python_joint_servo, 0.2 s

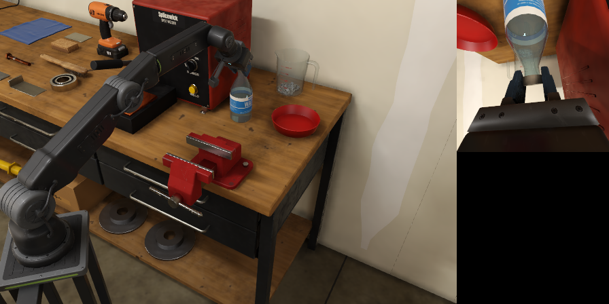R joints -38 61 25 5 54 -8, 592 423 189, 45 46 -77, -71 71 0, 31. Camera 277 -686 767, 19 76 -62, 97 -24 0
arm.servo_j([-0.667, 1.057, 0.443, 0.095, 0.948, -0.146])
arm.gripper.move(0.031)

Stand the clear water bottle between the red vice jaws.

arm.servo_j([-0.667, 1.053, 0.440, 0.095, 0.955, -0.146])
arm.gripper.move(0.017)
